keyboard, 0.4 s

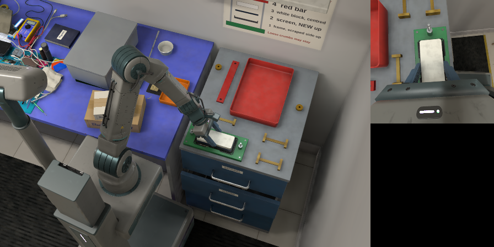R 57 1639 903, 47 87 -17, -34 0 -94, 58. Base. Camera 1689, -3 86 51, 100 4 0

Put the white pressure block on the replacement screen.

> d1 f3 w1 x3
